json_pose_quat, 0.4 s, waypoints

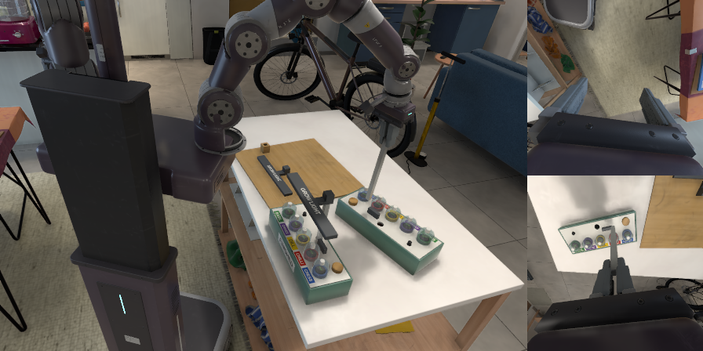R 224 -614 330, 14 -11 -98, 67 74 1, 12. L 337 462 295, 0 0 -100, 0 100 0, 94. Base. Camera -691 -436 803, 80 14 -58, 21 -97 6
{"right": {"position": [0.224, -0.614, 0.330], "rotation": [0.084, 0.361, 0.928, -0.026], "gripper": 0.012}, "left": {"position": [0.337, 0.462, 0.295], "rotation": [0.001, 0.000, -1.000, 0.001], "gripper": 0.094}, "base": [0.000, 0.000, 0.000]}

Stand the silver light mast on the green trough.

{"right": {"position": [0.182, -0.661, 0.308], "rotation": [0.082, 0.358, 0.929, -0.030], "gripper": 0.000}, "left": {"position": [0.336, 0.462, 0.296], "rotation": [0.001, 0.000, -1.000, 0.000]}, "base": [0.000, 0.000, -0.001]}
